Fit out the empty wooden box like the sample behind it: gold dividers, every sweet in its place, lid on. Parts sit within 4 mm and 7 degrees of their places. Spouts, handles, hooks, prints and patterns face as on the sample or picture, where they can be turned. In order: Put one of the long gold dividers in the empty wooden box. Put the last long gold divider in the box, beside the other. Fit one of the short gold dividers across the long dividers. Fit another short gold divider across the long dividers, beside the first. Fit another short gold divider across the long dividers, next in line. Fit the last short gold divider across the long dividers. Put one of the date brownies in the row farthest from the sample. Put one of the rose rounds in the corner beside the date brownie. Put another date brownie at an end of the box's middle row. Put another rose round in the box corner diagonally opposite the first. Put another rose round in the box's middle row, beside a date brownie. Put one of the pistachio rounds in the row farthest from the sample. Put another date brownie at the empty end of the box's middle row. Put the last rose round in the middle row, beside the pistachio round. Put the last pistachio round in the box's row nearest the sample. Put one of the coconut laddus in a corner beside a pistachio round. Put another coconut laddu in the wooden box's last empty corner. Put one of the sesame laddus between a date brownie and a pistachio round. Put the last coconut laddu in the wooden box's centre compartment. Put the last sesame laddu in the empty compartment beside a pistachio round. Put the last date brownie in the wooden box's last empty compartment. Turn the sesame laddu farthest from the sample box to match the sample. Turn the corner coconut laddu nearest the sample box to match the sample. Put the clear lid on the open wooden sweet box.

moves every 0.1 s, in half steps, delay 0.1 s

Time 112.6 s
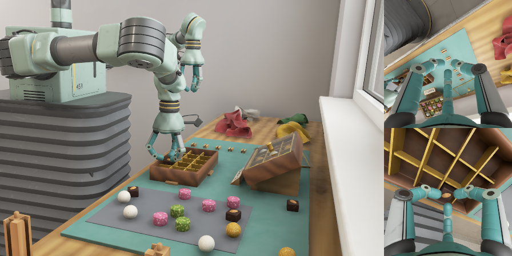C513 R484584505500600500470500405029t500476632i519510633m481510632e472499440 L500540597500600500531500595015t500515647i514492647m487492647e470502656

hold
hold
hold
hold
R497496497t500498500i502501500m498501500
R501490489500498500500
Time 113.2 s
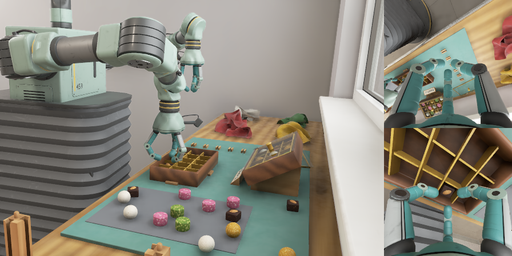C513 R484584505500600500470500405040t500472632i524514633m475514633e472499440 L500540597500600500531500595015t500515647i514492647m487492647e470502656

R503484476500496500500i502501500
R511484453500492500500e480482468
R517490430500488500500e469480451
R524494405500484500500
R529498387500482500500
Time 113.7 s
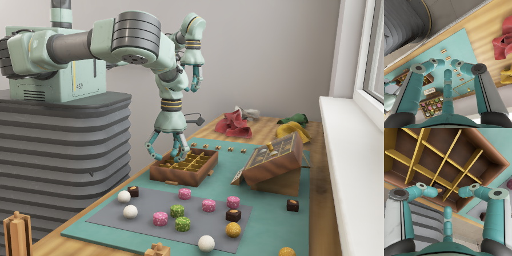C513 R487582496500600500475500403044t500470632i526515633m474515633e467496432 L500540597501600499531500595015t500515647i514492647m487492647e470502656

R532496376500480500500
R532498374500480500500
R530498383500480500500
R527498394500482500500
R521498415500484500500
